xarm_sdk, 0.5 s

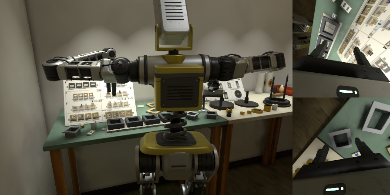R 316 -283 65, 0 0 -100, 25 97 0, 84. L 260 311 192, 0 0 -100, 89 46 0, 84. Base. Camera -763 123 429, 97 -1 -26, -1 -100 -2
right.set_servo_cartesian([316.2, -282.7, 65.5, 179.9, 0.0, 165.4])
right.set_gripper_position(650)
left.set_servo_cartesian([260.0, 311.2, 191.7, 180.0, 0.0, 117.5])
left.set_gripper_position(649)
base.move(0.0, 0.0, 0.0)

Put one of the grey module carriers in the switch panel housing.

right.set_servo_cartesian([316.1, -282.9, 46.3, 179.9, 0.1, 164.9])
left.set_servo_cartesian([260.0, 311.1, 191.6, 180.0, 0.0, 117.5])
